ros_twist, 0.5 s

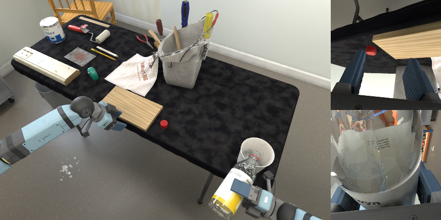R 278 -438 127, 67 74 5, 10 -2 -100, 73. L 651 -120 104, 8 -57 -82, 99 14 0, 57. Camera 125 -198 829, 58 -13 -80, -25 -97 -3

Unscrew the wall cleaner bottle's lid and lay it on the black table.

right_twist: {linear: {x: 0.000, y: -0.001, z: 0.003}, angular: {x: 0.02, y: 0.01, z: 0.00}}
right_gripper: {position: 0.067}
left_twist: {linear: {x: 0.000, y: 0.000, z: 0.000}, angular: {x: 0.00, y: 0.00, z: 0.00}}
left_gripper: {position: 0.057}
